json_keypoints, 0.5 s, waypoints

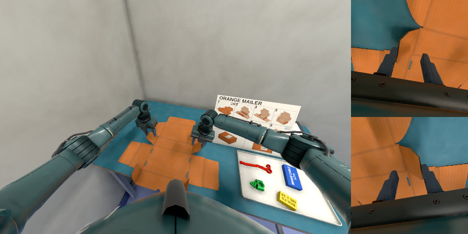R 501 -126 75, 3 12 -99, -27 -96 -12, 46. L 577 152 75, -2 -11 -99, -26 -96 12, 46. Base. Head 0 42. Camera 111 0 630, 74 0 -67, 0 -100 0
{"right": {"points": [497.3, -139.9, 194.0, 509.4, -94.2, 79.0, 491.8, -156.9, 70.9]}, "left": {"points": [579.9, 165.9, 194.4, 568.6, 120.5, 79.1, 585.6, 183.9, 71.4]}, "base": [0.0, 0.0, 0.000], "head": [0.001, 0.732]}

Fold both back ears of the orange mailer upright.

{"right": {"points": [506.2, -102.4, 179.2, 524.2, -33.7, 77.2, 508.0, -92.4, 55.4]}, "left": {"points": [570.7, 128.6, 179.0, 552.9, 60.1, 76.7, 569.1, 119.5, 55.0]}, "base": [0.2, 0.4, 0.000], "head": [0.003, 0.731]}
